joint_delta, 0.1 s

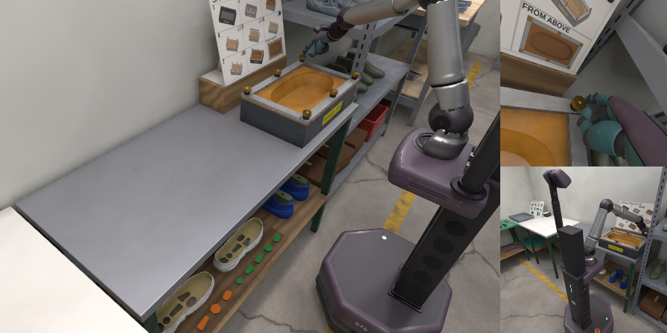R joints 14 30 -11 88 2 26 6, 616 -228 952, 0 0 -100, 87 -50 0, 0, tips 33 78 95, 31 121 116, 5 40 64, -10 38 58, -22 38 54. Torso joints 600. Base. Camera 57 1066 1509, 42 -64 -64, -81 -59 7

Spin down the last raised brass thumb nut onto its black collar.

R486479491534493489510500t500500500i496492504m500500500r500500501l500500500
